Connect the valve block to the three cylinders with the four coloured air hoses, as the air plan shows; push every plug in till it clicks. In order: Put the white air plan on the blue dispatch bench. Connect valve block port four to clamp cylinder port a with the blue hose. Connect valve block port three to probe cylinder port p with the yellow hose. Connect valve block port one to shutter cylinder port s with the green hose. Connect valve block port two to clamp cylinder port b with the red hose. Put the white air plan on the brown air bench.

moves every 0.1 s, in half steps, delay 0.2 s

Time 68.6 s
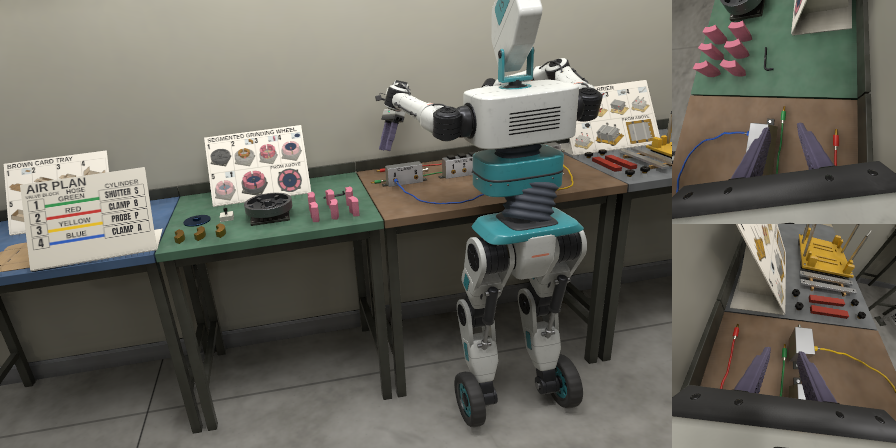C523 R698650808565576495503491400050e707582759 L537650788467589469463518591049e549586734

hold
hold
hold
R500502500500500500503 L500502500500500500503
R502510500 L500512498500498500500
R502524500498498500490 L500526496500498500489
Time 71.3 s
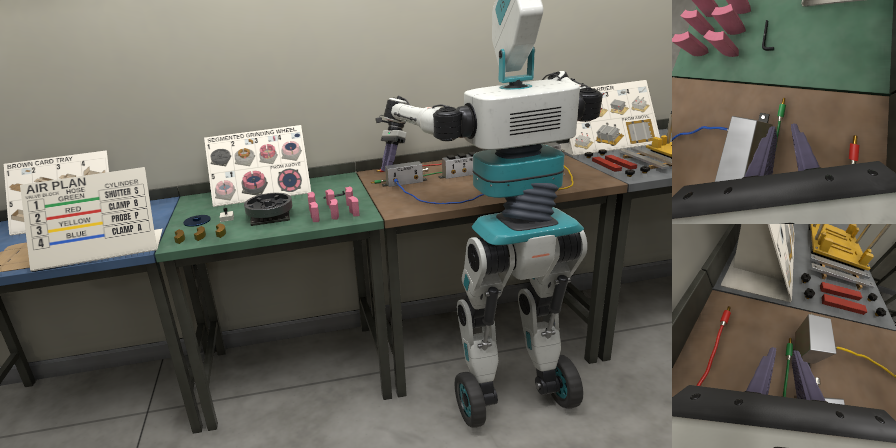C523 R705672807565576493508484402031e709594760 L536673784469589467456517588027e548598734

R516522499
R508520499
R504514500
R504510500
R502506502
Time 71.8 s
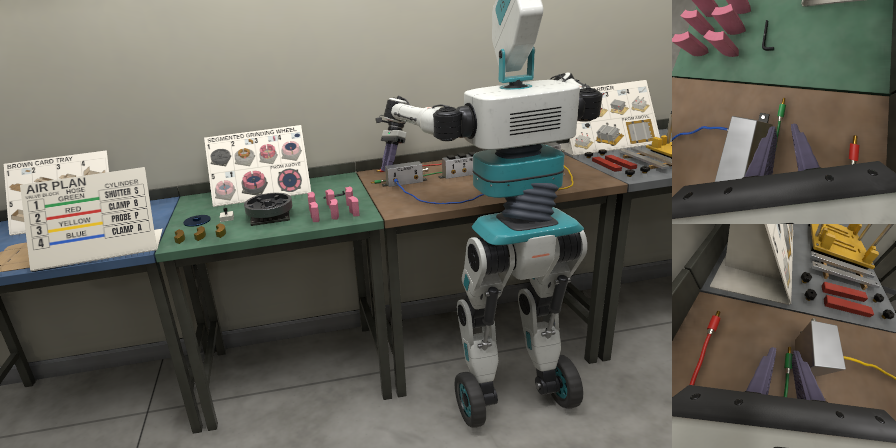C523 R712678807565576493507484401031e713596760 L536673784469589467456517588027e548598734

R499502508
R499500514
R499498518
R499490516
R493482508500500500497
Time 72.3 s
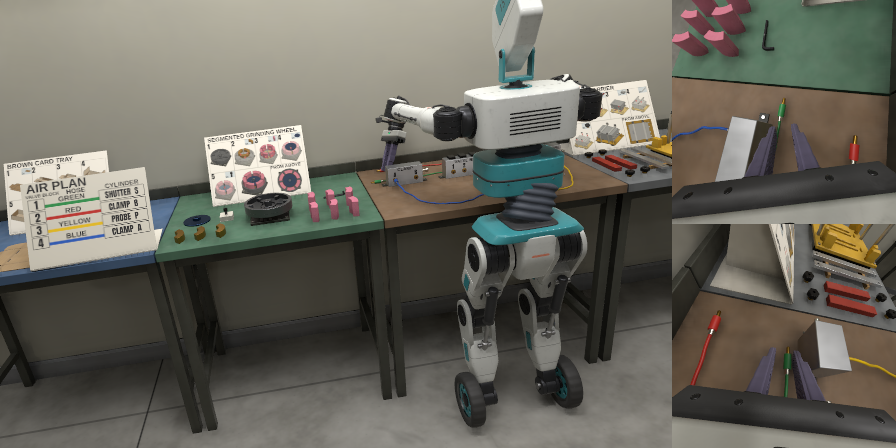C523 R712679808565576493507484401031e712598760 L536673784469589467456517588027e548598734

R476478496504500504500
R459480487507500509495
R451486483507500509505
R453490483505502508500
R463494488503502508500
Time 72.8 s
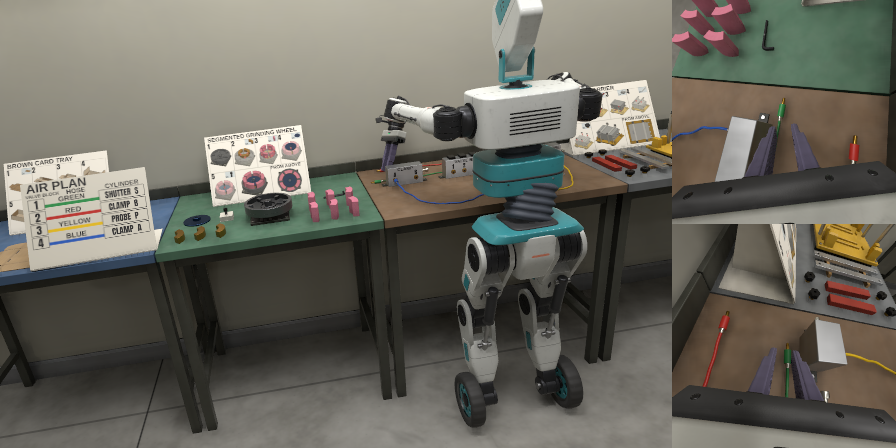C523 R707675809562578495508487401026e712595760 L536673784469589467456517588027e548598734

R478496493
R490498497
R496498500500500502500
hold
hold
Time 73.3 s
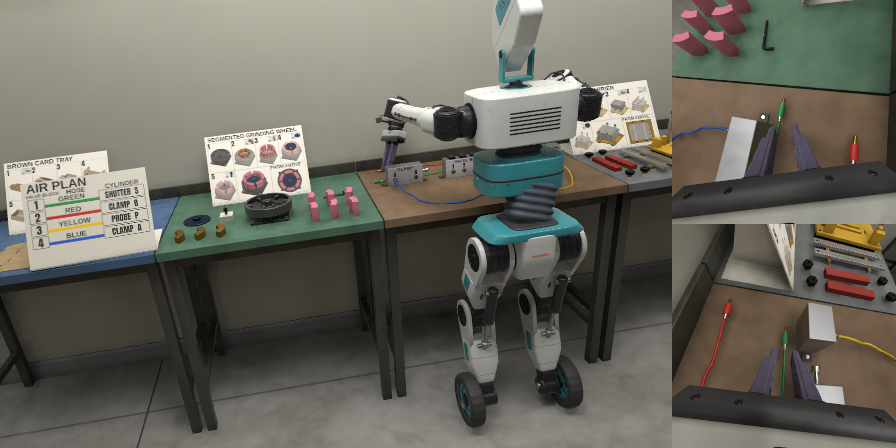C523 R699673806558581497507491401026e711593760 L536673784469589467456517588027e548598734

hold
hold
R508504501 L485484491
R518508501500502500500 L469472482
R532512500 L462490475
R544516503 L464522476
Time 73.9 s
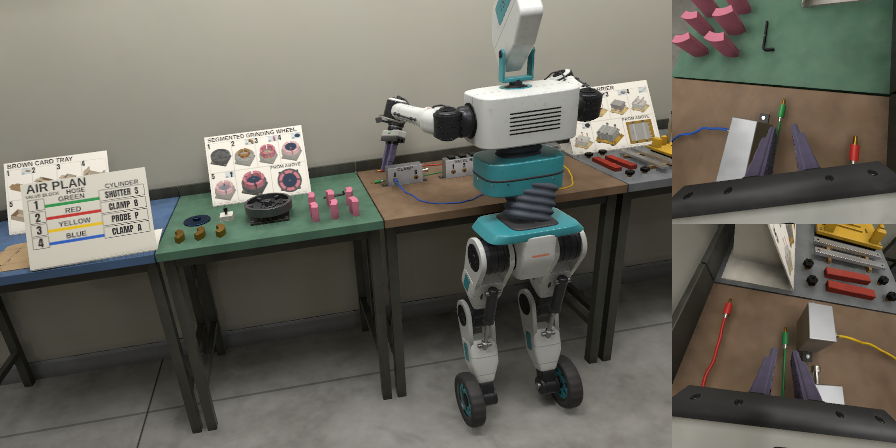C523 R700673807558582497508491401026e712593760 L535672784469589467456517588027e546597733

R540520505500502500500 L475540484
R528522504 L488544493
R516522501 L494538496
R508520501 L496528496
R504514500 L496518498
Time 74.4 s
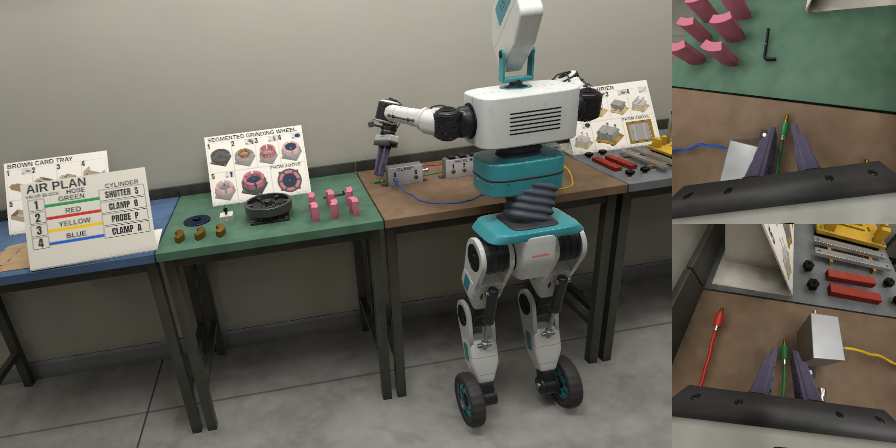C523 R709678807558582496506491401026e718595759 L527678779469589467456518588027e539599729

R502508500 L496510498
R500504500
L500502500
hold
R500502500500500500475 L500500500500500500473
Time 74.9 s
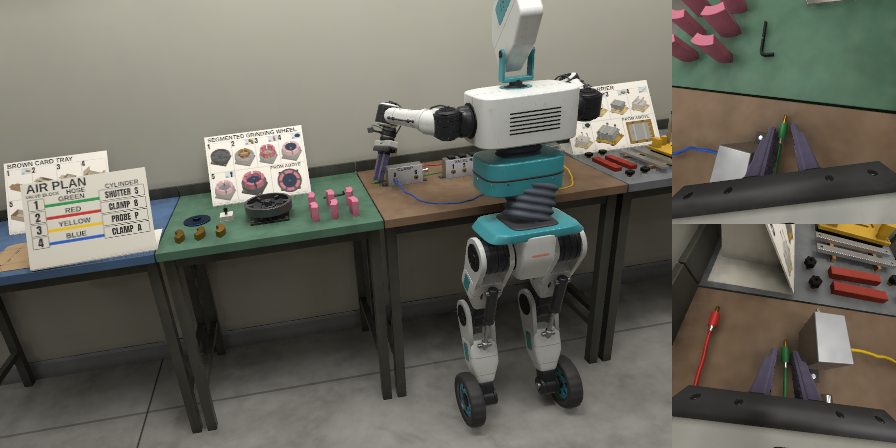C523 R710681807558582496506491401026e718596759 L527681778469589467456517588027e539600729

hold
hold
hold
hold
hold
hold
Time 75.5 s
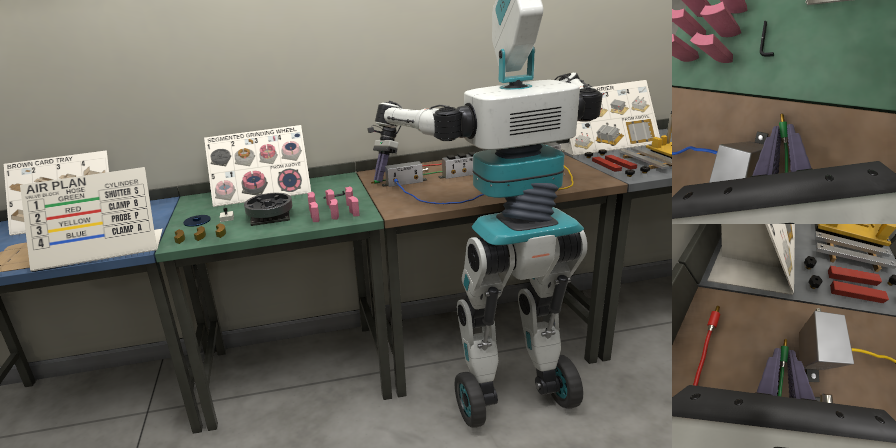C523 R710681807558582496506491401014e718597759 L527681778469589467456517588014e539600729

hold
R500486500 L500486500
R500468500 L500468500
R500442500e508462495 L500442500
R502420500 L500420500
R502404500 L500404500
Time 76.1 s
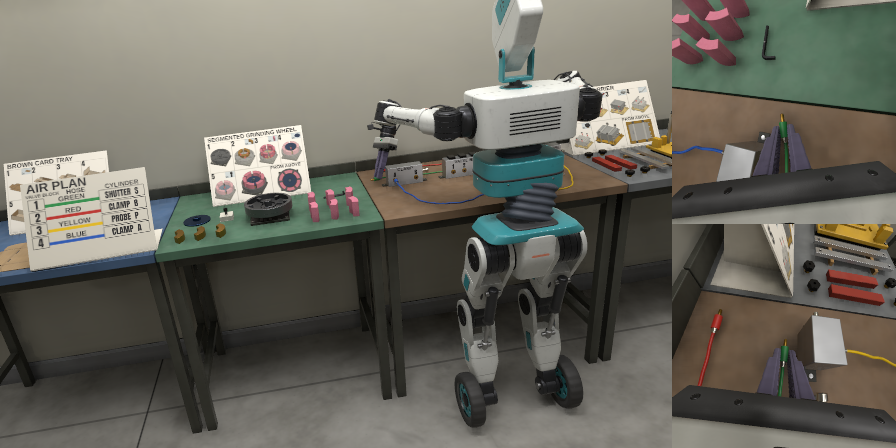C523 R710676807557582496506491401014e719595759 L527676778469589467456517588014e538599728

R500398498 L500398498
R500396498 L500396498
R500402500 L500402498e510448497
R500426502 L500426500e516450499
R502452500 L500452500
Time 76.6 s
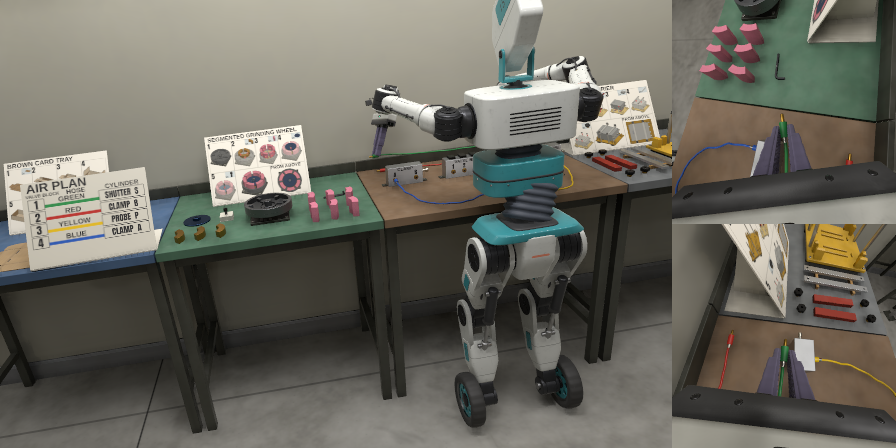C523 R710649807557582497506492401014e722581756 L527650778470590467456517588014e537586726

R500476500 L500476502
hold
L500500500
hold
hold
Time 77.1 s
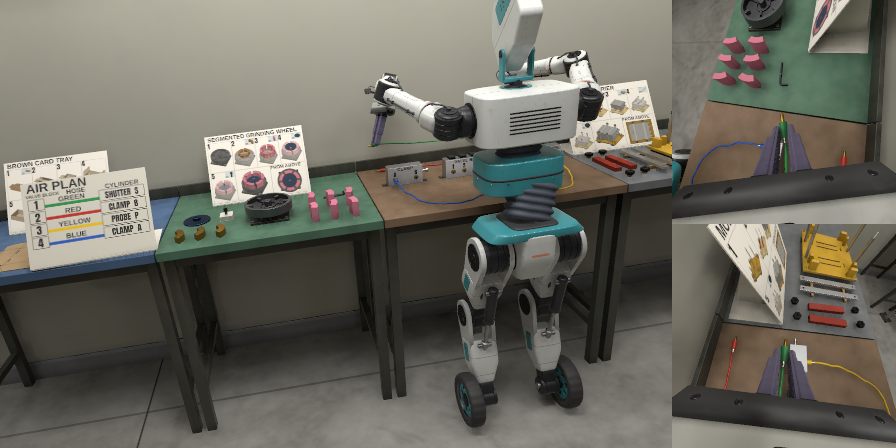C523 R710640807558582496506491401014e721576755 L527640778469589467456517588014e539579726

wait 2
B497500500
B488500500
B474500500
B460500500
B450500500
B446500500
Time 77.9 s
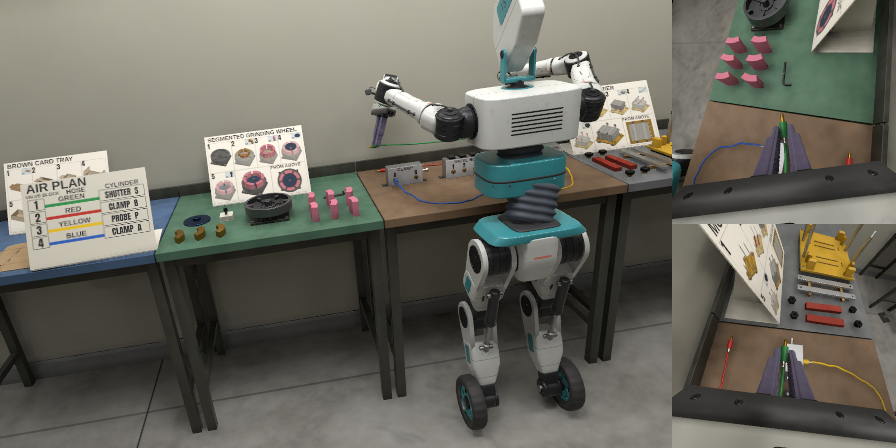C523 R710641802558582496506491401014e722576749 L528641773470589466455518588014e540579721

B448500500
B457500499
B471500499
B487500500
hold
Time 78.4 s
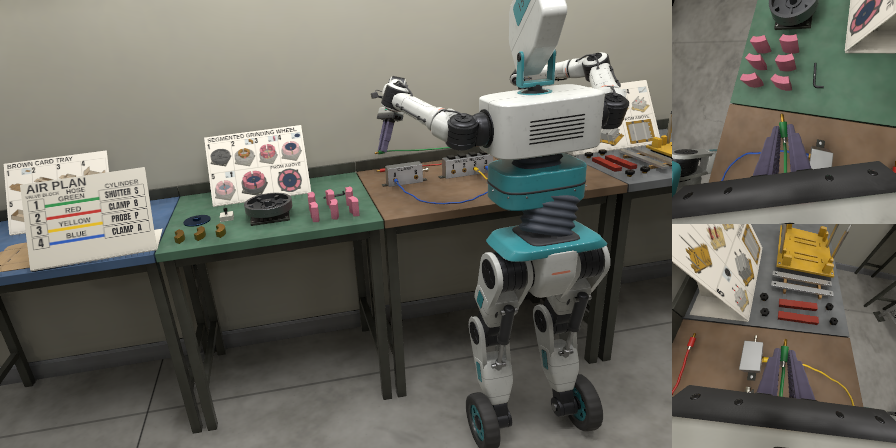C523 R715640774558582496506492401014e726576722 L532640746469589467456517588014e544579694

hold
hold
hold
hold
hold
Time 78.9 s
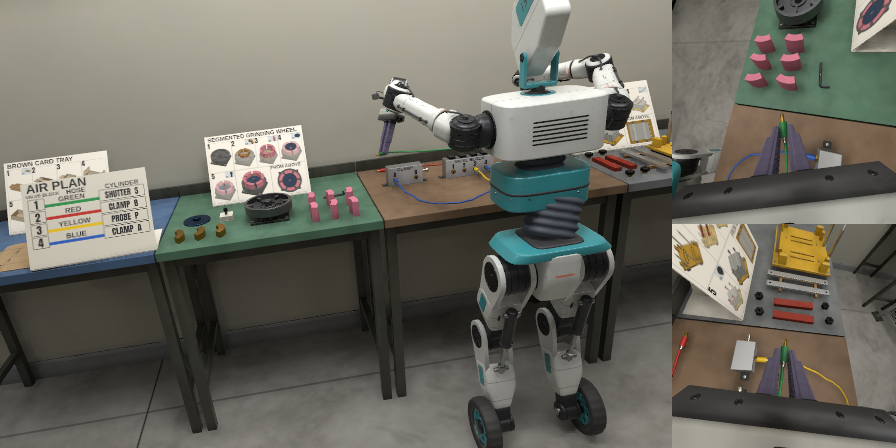C523 R716641772558582496506491401014e727576719 L533641743469589467456518588014e545579691

R498500498500496500500 L504500500502504500500
R498500494502492500500 L508500499504510500500
R497500490504484500500 L512500495508520503500
R495500486504476502500 L518500495510528503500
R491500481506472502500 L522498493510532503500
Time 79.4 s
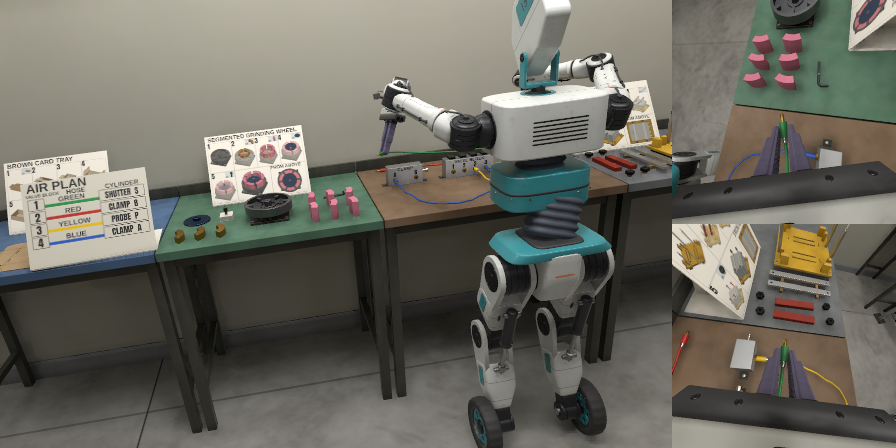C523 R715641771558582498509492401014e728576719 L534641743468590469459516590014e543578689

R491500479506470502500 L526498494512532503500
R489500479504468502500 L528500494512534501500
R487500479504468502500 L531502492510534501500
R485504477504470502500 L537504488506534500500
R484504475502470500500 L543504489504534500500
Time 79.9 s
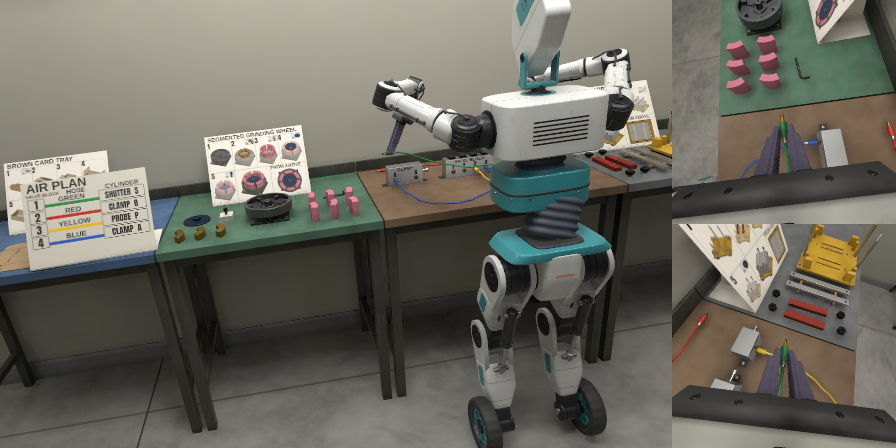C523 R713641766554582518535498406014e739573713 L540640741459591491487505599014e535575680

R484506475500468500500 L549504487504534500500
R480508473500468500500 L555506484502536500500
R478508471500468502500 L559508482500536500500
R478506471498468502500 L559508482498536498500
R478508471498468500500e519496485 L559508482498536498500e502492498
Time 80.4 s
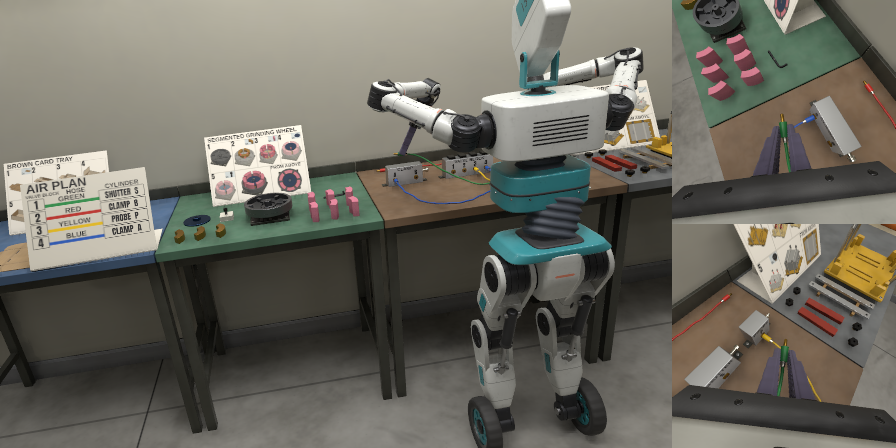C523 R708642759545582536562500421014e746572709 L552642738458590509521500598014e531574676

R478508471500470500500e517496485 L561508482500536498500
R476508470500470500500 L561508482500536500500
R476510472498468500500 L561508482498536500500
R475514478498468500500 L561512486498536500500
R475520486500468502500 L561514492500534498500
